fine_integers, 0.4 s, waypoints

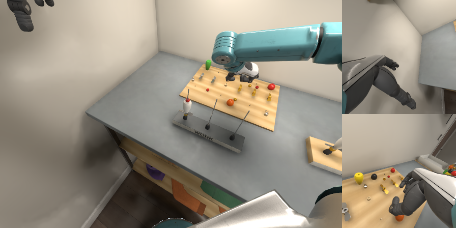R 518 -440 950, 32 -19 -93, -41 -91 5, 20, tips 17 23 106, 17 71 108, 6 44 74. L 500 92 1245, 3 14 -99, -100 6 -2, 96, tips 15 12 123, 21 -106 124, 4 -106 125. Base. Head -19 50. Camera 155 -25 1320, 60 -21 -77, -33 -95 0
51802,-43954,95004,29042,-6068,5407,1952,1697,2268,10623,1694,7081,10782,619,4359,7388,50005,9178,124534,-20753,21938,1186,9600,1519,1200,12309,2117,-10567,12424,410,-10621,12529,0,0,0,-3329,8801

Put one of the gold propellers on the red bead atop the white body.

52644,-53157,89819,26873,-11077,4992,1962,1710,2196,10690,1733,7129,10779,621,4393,7326,50028,9183,124522,-20757,21942,1192,9600,1519,1200,12309,2117,-10567,12424,410,-10621,12529,-5,3,0,-3302,8801
